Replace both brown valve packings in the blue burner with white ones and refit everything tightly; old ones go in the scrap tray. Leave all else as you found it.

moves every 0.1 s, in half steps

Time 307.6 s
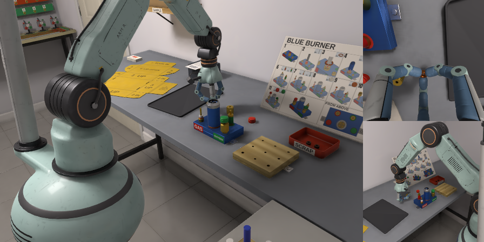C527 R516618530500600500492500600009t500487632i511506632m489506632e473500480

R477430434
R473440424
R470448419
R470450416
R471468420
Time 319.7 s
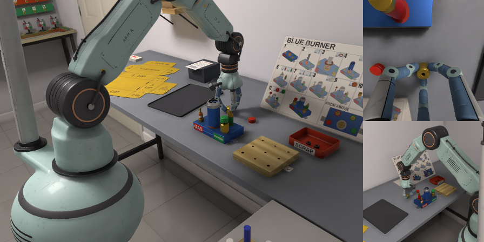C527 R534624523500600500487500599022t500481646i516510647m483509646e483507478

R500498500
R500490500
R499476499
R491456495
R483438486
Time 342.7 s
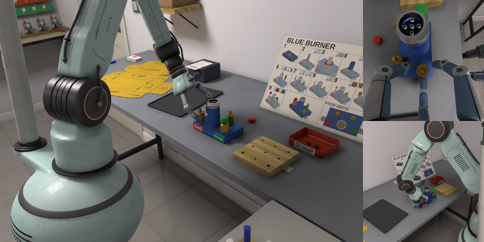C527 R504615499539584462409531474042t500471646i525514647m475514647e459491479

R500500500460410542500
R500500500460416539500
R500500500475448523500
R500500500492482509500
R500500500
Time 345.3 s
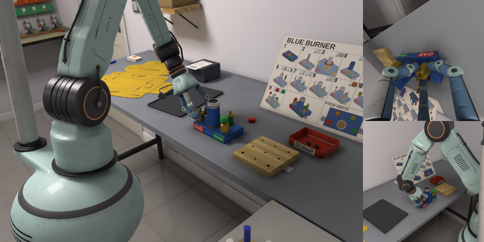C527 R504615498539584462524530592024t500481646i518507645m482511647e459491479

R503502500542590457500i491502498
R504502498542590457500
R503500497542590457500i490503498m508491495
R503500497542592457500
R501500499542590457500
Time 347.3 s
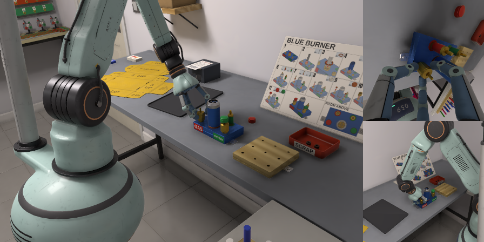C527 R504615499539584462535449422028t500479646i522512648m481508646e459491479

R501502499478454520500t500491500i506503499m493506500
R500500500469434529500t500491500i503502499
R500500500464418538500t500495501m496504501
R500500500460412542500
R500500500458412540500t500501501
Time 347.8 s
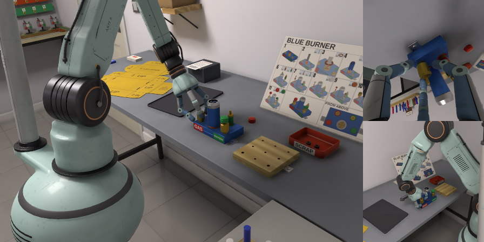C527 R504616499539584462586452483044t500468647i525514647m475514647e459491479

R501500499457410542500
R501500499458410543500t500504499
R501500499458410543500t500502499
R500500500460412542500
R500500500457410542500
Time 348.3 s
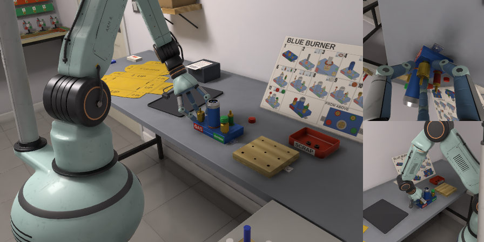C527 R504616498539584462574496568041t500472646i525514647m475514647e459491479

R500500500458412540500t500499500
R500500500460410542500
R500500500460410542500
R500500500457410542500
R500500500457410542500
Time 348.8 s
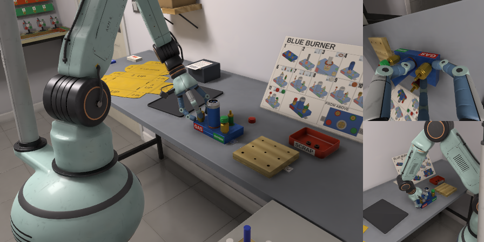C527 R504615498539584462502540591042t500471646i525514647m475514647e459491479

R500500500458410543500
R500500500460412542500
R500500500457410542500
R500500500458410540500
R499500501460410542500
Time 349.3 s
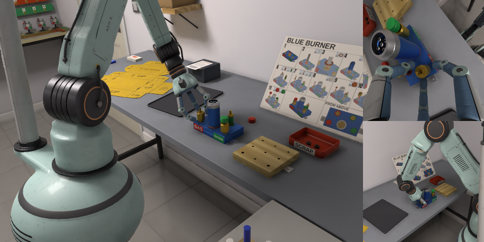C527 R504615498539584462419551529042t500471646i525514647m475514647e459491479

R500500500460412542500
R500500500457410542500
R500500500458412540500
R500500500460412542500
R500500500461416540500
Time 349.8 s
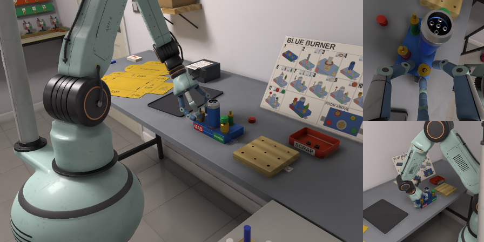C527 R504615499539584462419512443044t500471646i525514647m472514647e459491479

R501500499475446526500
Rm505501499
Rm507502499
Rm508502499
Rt500504500i496497500m506503499
Rm504503499
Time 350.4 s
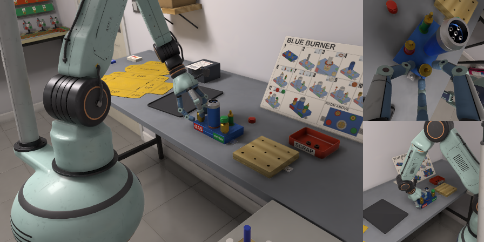C527 R504615499539584462429501430042t500473646i524513647m470512647e459491479

R503500494500504497500t500504500i495497500
R503500494503510494500t500504500i495498500
R501502496508516491500t500504500i495498500m503503500
R501502496514530486500t500504500i500500499m503503500
R503502497521546478500t500504500i501500499
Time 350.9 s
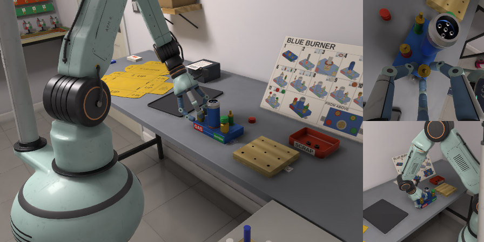C527 R504616498539584462418513444036t500479647i519511647m470516647e459491479

R501502499529564470500t500502500
R500500500537582461500t500502499i494497499m506498499
R500500500540588458500t500505498i490494497m509495497
R500500500540590458500t500506497i490494496
R499500499540590458500t500505498i494497498m505495498
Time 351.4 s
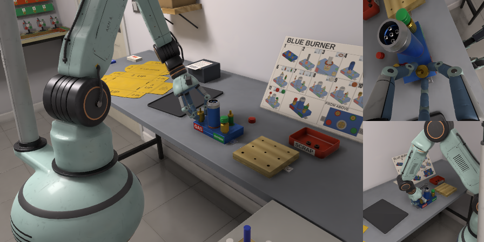C527 R504616498539584462417550524028t500479647i516508645m477515645e459491479

R501500499542592457500t500506497i494499498m505494498
R499500501542590457500t500507497
R500500503542590457500
R500502503542590457500
R503502503543590458500
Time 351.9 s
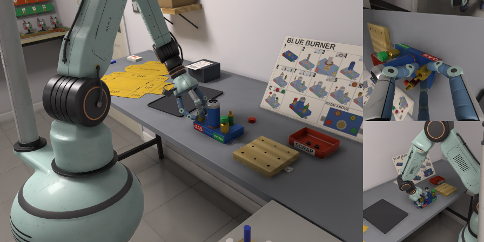C527 R504615498539584462480549585025t500480646i517506645m480512644e459491479

R503502503543588458500
R506502503542590457500t500504498i492500498
R506504503542592457500
R506502500540588458500
R504502498540588458500i492501498m501498499
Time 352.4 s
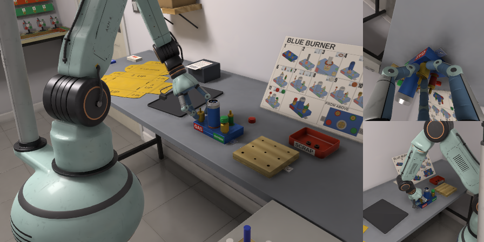C527 R504616498539584462564505577025t500482645i518504645m479513645e459491479

R504500498542590457500
R504500498542590457500t500502500i491503498m502496499
R504500498542590457500
R504498498542590457500t500501500i489506498
R504496498542590457500i488508498m503498499
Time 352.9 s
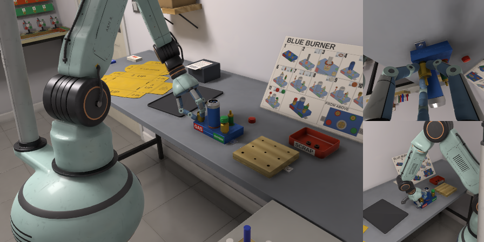C527 R504616499539584462588454488025t500482645i518505646m479512645e459492479

R503500497542590457500t500503499i490505497m502499499
R503502497542590457500i491501497
R504500496542590457500
R503500494539584460500
R501500493524554475500
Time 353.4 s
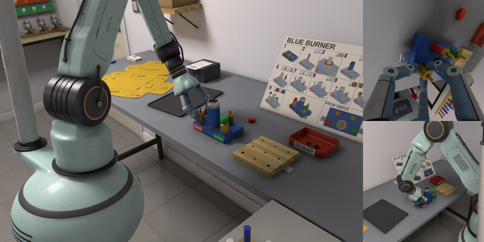C527 R504616499539584463530450419025t500481646i518505646m480511644e459491479

hold
R500500494500504497500
hold
hold
R500498494499498501500t500503499i493500498
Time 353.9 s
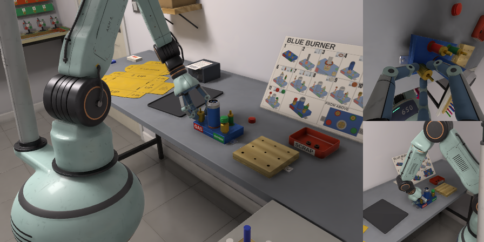C527 R504616499539584462525451417025t500481646i519505646m480511644e459492479

R498498496497496503500t500501499i498500499
R497500494494490503500t500499500i501501500m499501500
R498500496490484507500t500497500i503502500m497502500
R500500497486470514500t500495500i504504500m495503500
R500500497479454522500m498501500
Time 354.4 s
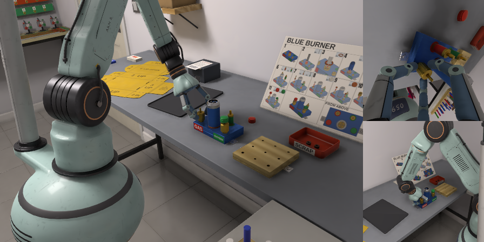C527 R504616498539584462543447427033t500477646i522507646m477513644e459492479

R500500500471438530500i502502500m502499500
R500500500464424535500
R500500500463420536500t500497500i502503500m501499501
R500500500463418539500m500500501
R500500500463418539500
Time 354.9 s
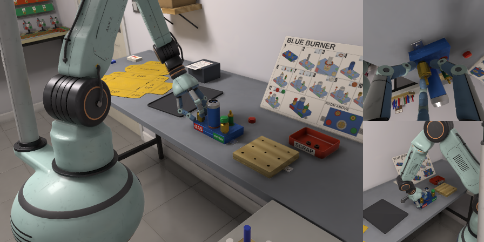C527 R504616498539584462588453488036t500474646i525510646m478512645e459492479

R500500500463418539500
R500500500461416540500
R500500500463418539500
R500500500461418538500
R500500500461416538500
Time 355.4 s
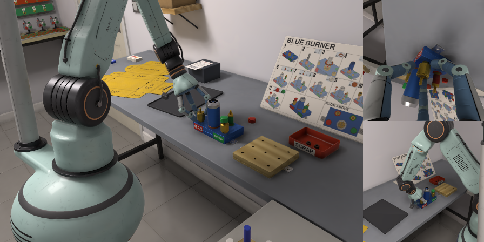C527 R504616498539584462570499571037t500472646i525511646m478512645e459491479

R499500501461416540500
R500500500461416540500
R500500500461418538500i500501500
R500500500467422537500t500499501i500502501m498501501
R503500497491452533500i500503501
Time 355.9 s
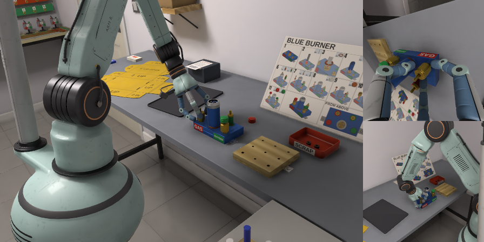C527 R504616499538585463499540592038t500472646i525512646m477513645e459491479

R506498494513480529500
R506496494525498529500m498501501
R504496496527502529500i500501500
R503498497527500526500
R503498497527500526500
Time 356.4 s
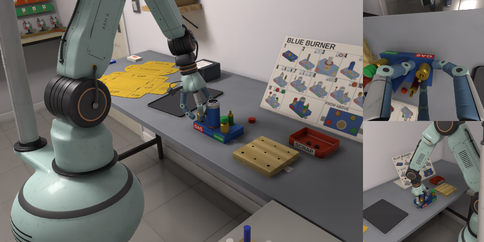C527 R504616498515598485488517598041t500471647i525514647m475514647e461486468

R504498496527500529500
R506498497526500528500
R504498498516500515500
hold
R497500500501500501500
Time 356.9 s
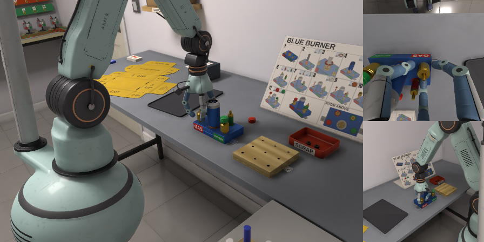C527 R505615498500600500487500599041t500471647i525514647m475514647e464485462

hold
hold
Rt500505500i496498500m504498500
hold
R501500501t500505500i496498500m505498500
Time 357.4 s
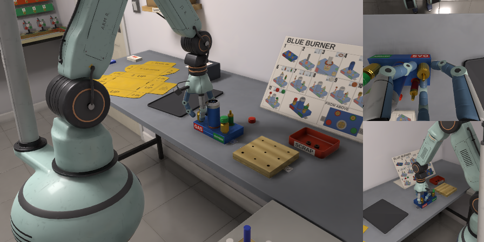C527 R505615498500600500487500599034t500476647i522513647m478512647e464485462

Rt500505500i496498500m505498500
Rt500505500i496498500m504498500
Rt500505500i496498500m504497500
Rt500501500i496497500m504497500
Ri496497500m500499500
Rt500506497i495497497m506496497
Rt500517493i483490490m518489490
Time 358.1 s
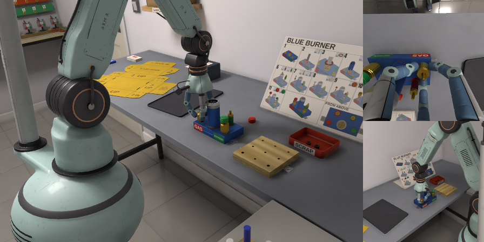C527 R505615498500600500487500599024t500480647i517510647m483510647e465485462

Rt500521490i477487485m525486485
R500500500m524487485
R500500500500502500500t500520490i477486485m525486484
R500500500500512500500t500522488i474484482m527485481
R500500500500528500500t500525486i472483479m530483478
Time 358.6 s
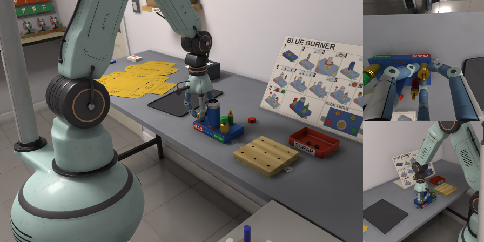C527 R505615498500600500491500600020t500482646i516509646m484509646e465485462

R499500501500554500500t500523487i473484481m528483480
R499500501500574500500t500518490i478488486m521486486
R499498501499584499500t500519490i475489485m521484485
R499498501499582499500t500522488i471489482m523481482
R499500501500552500500t500524486i468488479m525478479
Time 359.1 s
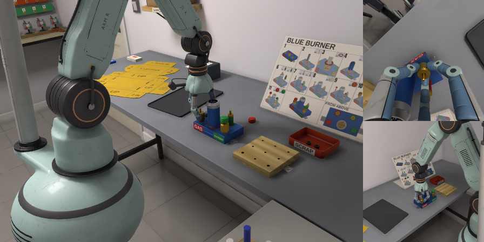C527 R505615498500600500546500589020t500482646i517506646m487512646e465485463

Rt500525485i467488478m526477478
Ri467489478m526476478
hold
Rt500519490i474491485m522484485
Rt500507497i490497496m507493496
Rt500499500i501500500m499500500
Rt500497500i502501500m497501500
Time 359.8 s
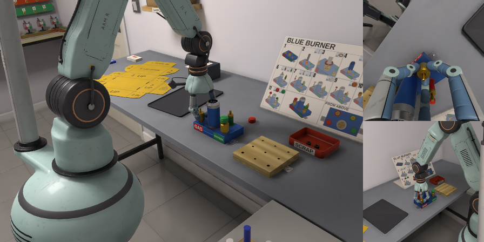C527 R505615498500600500558500581021t500482646i518506646m487513646e465485462

R499500501500498500500t500495500i504503500m496502500
R500500500500494500500t500493500i505506500m492501500
R500500500500484500500i504506500m492500500
R500500500500454500500t500497500i502504500m495499500
R500500500500424500500
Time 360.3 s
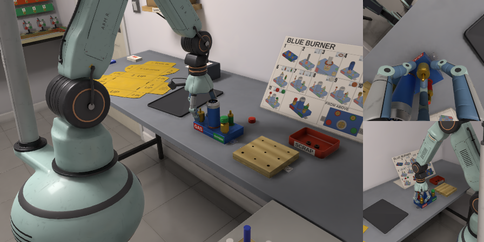C527 R505615498500600500544500590036t500474647i523512646m477511646e465485462

R501500501501408501500
R503500503501410501500m499505501
R501500501500442500500m498505501
R500500500i500501501m499501501
hold
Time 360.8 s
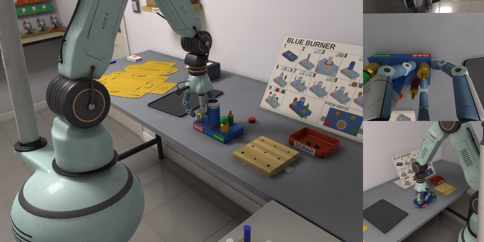C527 R505615498500600500487500599037t500474646i523513646m477514646e465485462

Rm500499500
Rt500505500i495498500m504497500
Ri495497500m505497500
Rt500505500i495497500
Rt500505500i495497500m505497500
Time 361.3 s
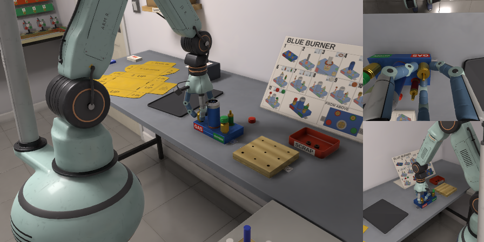C527 R505615498500600500487500599028t500478646i519511647m481511647e465485462

Rt500505500i495497500m505497500
Rt500502500i495497500m505497500
Rt500505498i493496497m507496497
Rt500515492i481489488m519489488
Rt500524486i471483478m529483478
Rt500526485i469482475m531482476
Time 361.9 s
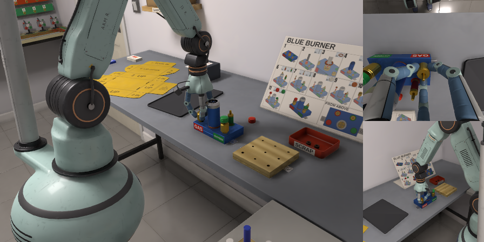C527 R505615498500600500487500599020t500482646i515509647m485509646e465485462

R500498500500502500500
R500498500500512500500
R500498500500528500500i470482477
R500498500500554500500
R499498499500574500500
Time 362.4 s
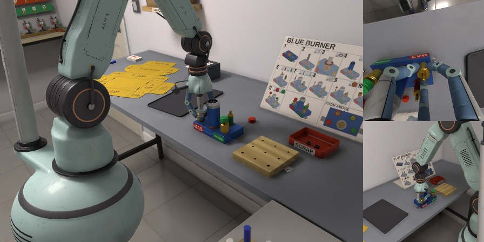C527 R505615498500600500509500600019t500482646i517506646m487511646e465485462

R497498500500584500500i467486476m527480477
R497498500500582500500i466488476m525477478
R499498501500550500500i465491477m523474478
R500496500500518500500t500519490i472498485m516474484
Rt500519489i471499484m515472483
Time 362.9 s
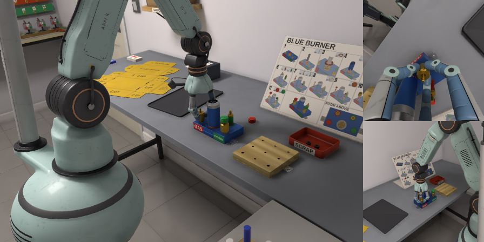C527 R505616498500600500559500581019t500483646i517501645m490516646e465485463

Rt500522487i468498481m518470480
Rt500524486i465497479m521468477
Ri465498479m521467476
Rt500513494i481497491m515484489
Rt500499500i500499500m501500500
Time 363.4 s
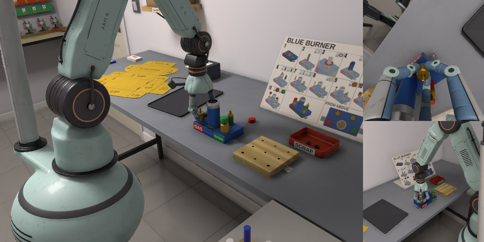C527 R505616498500600500558500581019t500483646i516502645m489515646e465485462

Rt500498500i502501500m498501500
Rt500496500i503502500m496501500
Rt500491500i507508500m490502500
Rt500491500i508510500m489502500
Rt500495500i504510500m491498500
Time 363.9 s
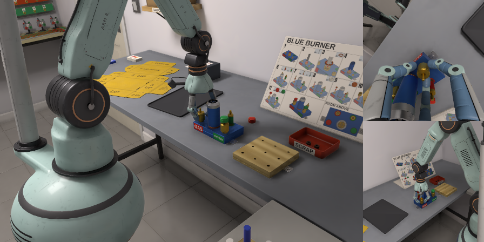C527 R505615498500600500559500581036t500473646i524507646m481518646e464485462

hold
R500494500500494500500i499503501m498497501
R500482500500484500500m499498501
R500472500500474500500
R500470500500466500500
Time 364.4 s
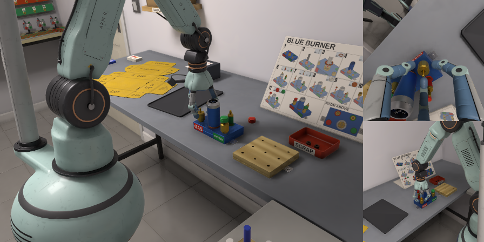C527 R505612498500600500552500585040t500472646i525514647m476515647e463483461

R500468500500464500500
R501468501500464500500
R501458501500472500500
R503440500500486500500
R518432501
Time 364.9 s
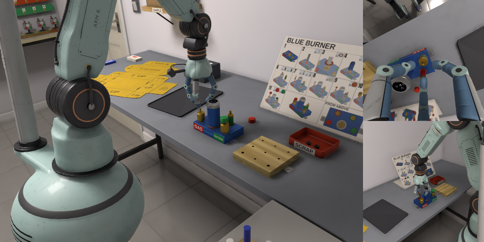C527 R505600498500600500525499597040t500472646i524514647m476514647e457479455

R547436503
R575464508499500501500
R591506509
R599536509
R601548508
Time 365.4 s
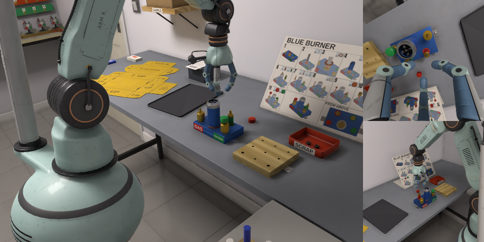C527 R522594499500600500524500597040t500472646i524514647m476514647e466484459

R595550508
R593554507
R585560507
R567570506
R544570503
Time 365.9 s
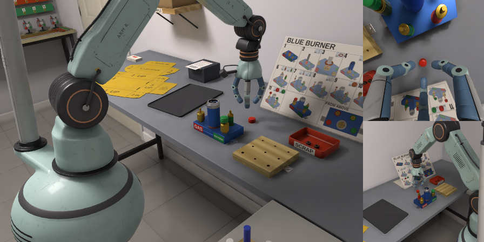C527 R548610502499600500524501597040t500472646i524514647m476514647e486500466

R520558502
R504536501
R500516500
hold
hold
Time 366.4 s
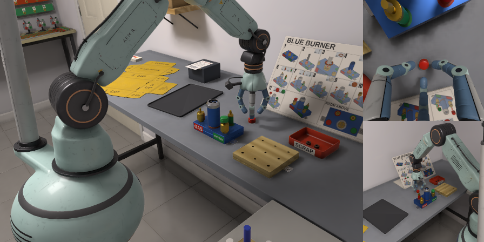C527 R551619502500600500524500597040t500472646i524514647m476514647e490505468

hold
R499516501
R499532504
R500534503
R500524500
